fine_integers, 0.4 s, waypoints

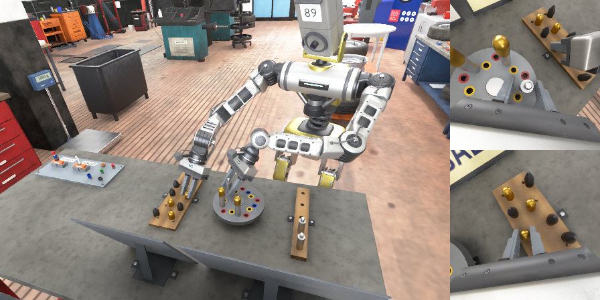R 638 -260 34, 57 -4 -82, -6 -100 1, 21. L 570 -121 71, 49 -32 -81, -55 -84 0, 42. Base. Camera 1109 260 680, -67 -48 -56, -55 83 -5
63792,-25990,3428,29762,-900,9257,2083,57006,-12053,7117,27121,-8102,8790,4239,0,0,0

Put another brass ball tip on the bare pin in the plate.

63712,-25907,6021,29797,-768,9259,0,57040,-11852,10011,27179,-7992,8797,4240,-12,2,1
